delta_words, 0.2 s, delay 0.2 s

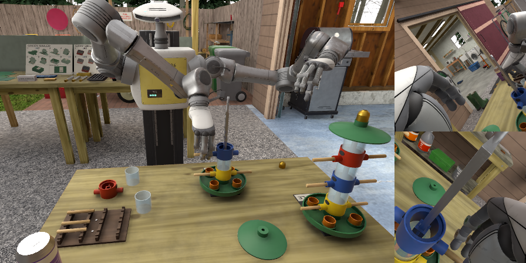R 29 373 666, -3 100 0, 15 0 -99, 18, tips 16 32 134, 25 66 135, 4 66 135, -11 45 63. L 355 200 771, -34 87 -37, 59 50 64, 66, tips 12 -10 134, 25 -92 136, 7 -92 135, -11 -44 72. Base. Camera 513, 1 41 91, 100 -1 0

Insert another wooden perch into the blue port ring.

R left 20 up 23 near 4 open 4t500500500i500503500m503503500r500499508 L right 0 open 1t500500500i500500500m500500500r500500499 B500500500
